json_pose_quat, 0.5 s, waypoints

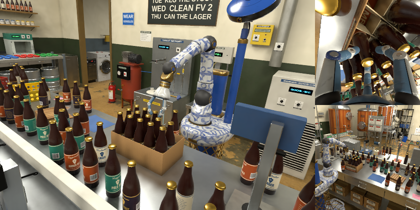R 437 -95 217, 31 -2 -95, 95 3 31, 45, tips 0 -30 146, 26 15 147, -27 15 146. Base. Camera 1250 480 632, -77 -54 -34, -59 80 5
{"arm": {"position": [0.437, -0.095, 0.217], "rotation": [0.121, 0.688, 0.708, 0.104], "gripper": 0.045, "thumb": [0.000, -0.030, 0.146], "index": [0.026, 0.015, 0.147], "middle": [-0.027, 0.015, 0.146]}, "base": [0.000, 0.000, 0.000]}

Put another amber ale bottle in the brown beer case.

{"arm": {"position": [0.413, -0.081, 0.284], "rotation": [0.130, 0.690, 0.702, 0.119], "gripper": 0.056, "thumb": [0.000, -0.036, 0.146], "index": [0.031, 0.018, 0.147], "middle": [-0.031, 0.018, 0.146]}}
